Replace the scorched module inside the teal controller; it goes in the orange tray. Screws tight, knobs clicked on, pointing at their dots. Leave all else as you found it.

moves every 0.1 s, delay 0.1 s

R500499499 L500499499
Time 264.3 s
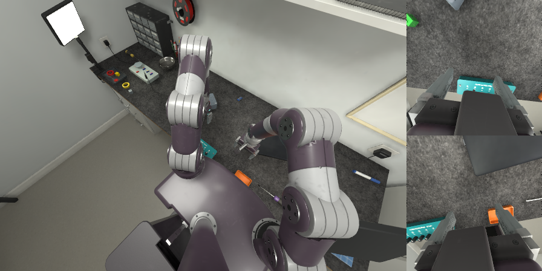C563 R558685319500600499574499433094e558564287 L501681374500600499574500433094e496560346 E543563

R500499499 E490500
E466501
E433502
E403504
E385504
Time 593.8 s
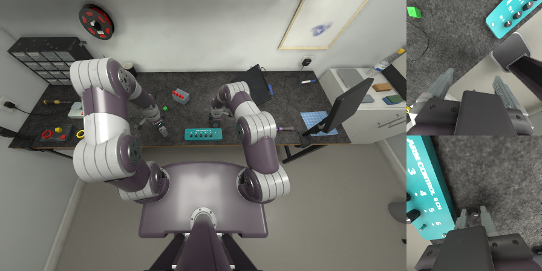C564 R521714374500600500496500600030e531597338 L442672343500600501560500420094e447555308 E500564

hold
R501499499500500500470
hold
hold
hold
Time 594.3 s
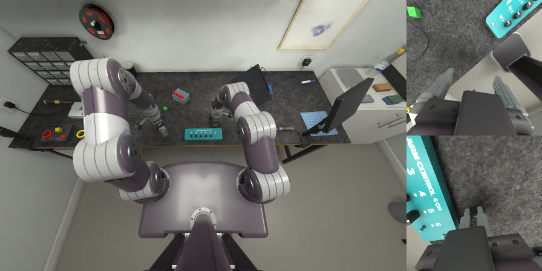C564 R521714374500600500496500600016e531597338 L442672343500600501560500420094e447555308 E500564

R500497500
R500484500
R500470498
R501466491
R501469483
R500481469499501500500
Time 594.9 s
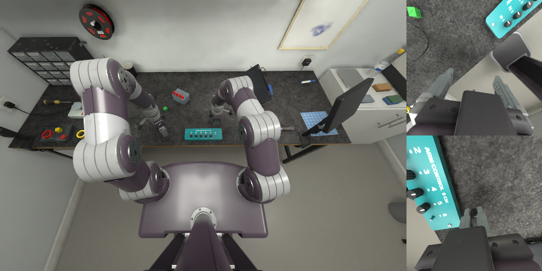C564 R522702372500600501496499600016e531584334 L442672343500600500560500420094e447555308 E500564

R500493456
R500500450499501500500
R501502453
R501505469
R501509486
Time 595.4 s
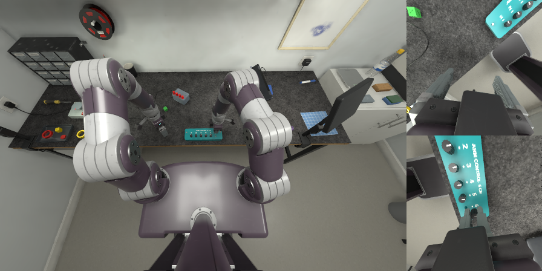C564 R522700350500600500497500600016e529576328 L442672344500600501560500420094e447555309 E500564

R500507495
hold
hold
hold
hold
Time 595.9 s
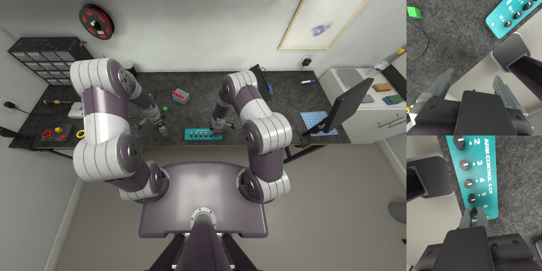C564 R522702348500600500497500600016e529578328 L442672344500600501560500420094e447555308 E500564

R501500499
hold
hold
hold
R501500499
R501501500501499500500
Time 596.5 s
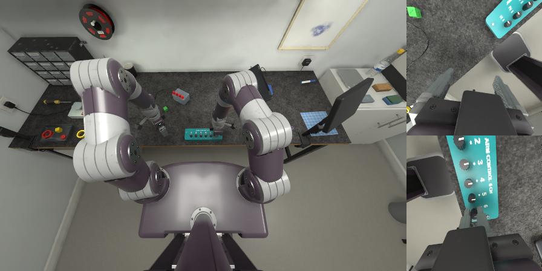C564 R522702348500600500497500600016e529578328 L442672344500600501560500420094e447555308 E500564

R501502500
hold
R500502499
R500504499
hold
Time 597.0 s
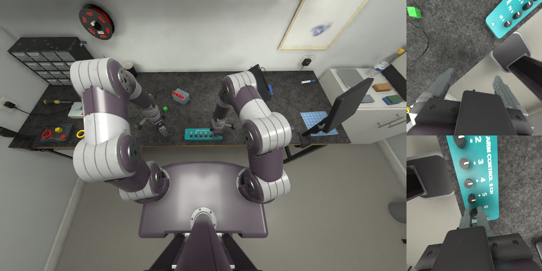C564 R522704348500600500496500600016e529579329 L442672344500600501560500420094e447555308 E500564

hold
hold
R500503499
R500507499
R500508499
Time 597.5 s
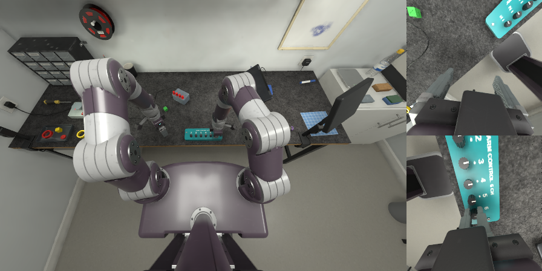C564 R522706348500600500496500600016e528581329 L442672344500600501560501420094e447555308 E500564

R501507499
R500510499
R500512499
R501511499
R501508499
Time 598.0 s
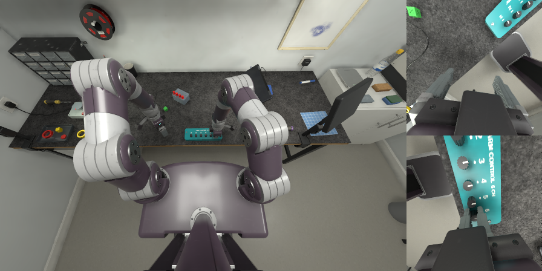C564 R522708349500600500496500600017e528583330 L442672344500600501560501420094e447555309 E500564

hold
hold
hold
R501501499
R500497499
R500496499
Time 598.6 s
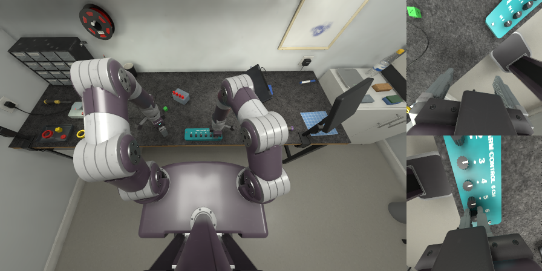C564 R522707348500600500496500600016e528582329 L442672344500600500560500420094e447555308 E500564

R500496499
hold
hold
hold
R500500500
R500502499500500501514
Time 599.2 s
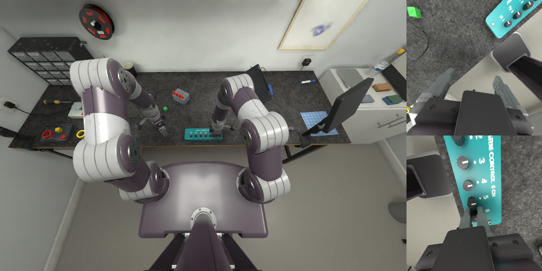C564 R522707348501600500496500600016e528582329 L442672344500600501560500420094e447555308 E500564

hold
hold
hold
R501496499
R501479499
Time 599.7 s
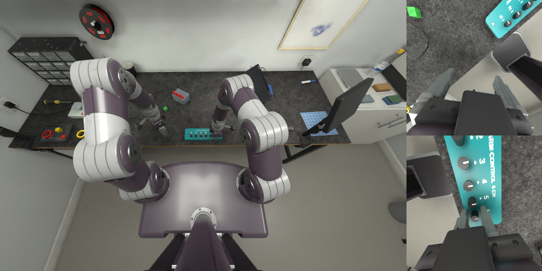C564 R522707348500600500496500600030e528582329 L442672344500600501560500420094e447555308 E500564

R503462499500501500510
R513459497500506500500
R525463496500511500522
R533472496499514500500
R537478496499516500514
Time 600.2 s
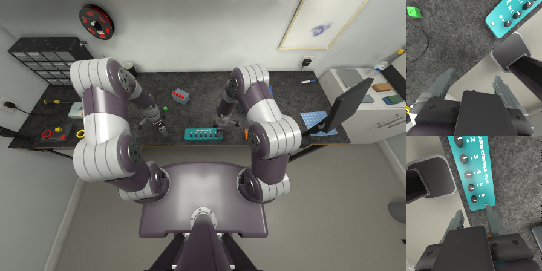C564 R529689347499600501508499600054e537565323 L442672344500600501560500420094e447555309 E500564

R538481496500516499500
R538481495499516499513
R539480494499517500500
R539480494500517499513
R539481495500517499500
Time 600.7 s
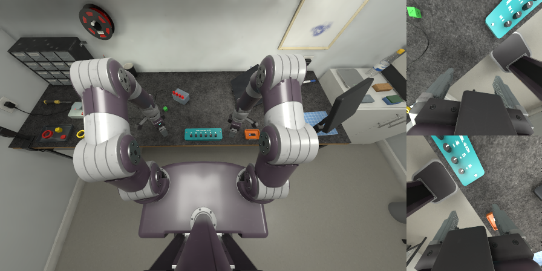C564 R550678345499600500538500592093e551556316 L442672344500600501560500420094e447555308 E500564

R535483495499516499500
R522489497499510499500
R508496498
hold
hold
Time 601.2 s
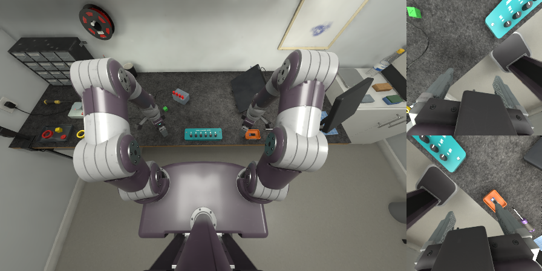C564 R561673344500600500554500584094e557553313 L442672344500600501560500420094e447555308 E500564

hold
hold
hold
hold
hold
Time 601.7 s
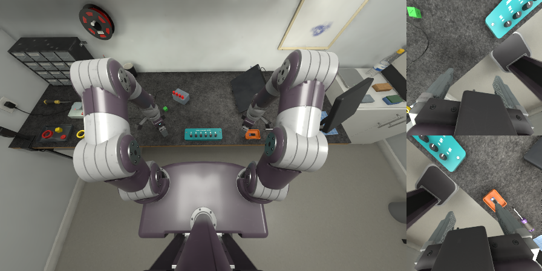C564 R561673344500600500554500584094e557553313 L442672344500600501560501420094e447555308 E500564

hold
hold
hold
hold
hold
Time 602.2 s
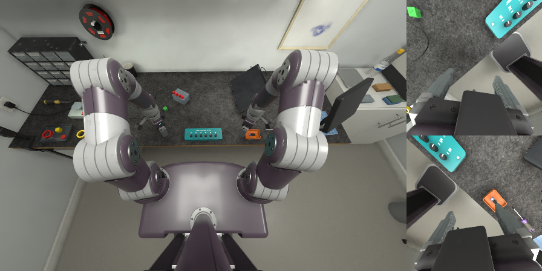C564 R561673344500600500554500584094e557553313 L442672344500600501560501420094e447555308 E500564

done
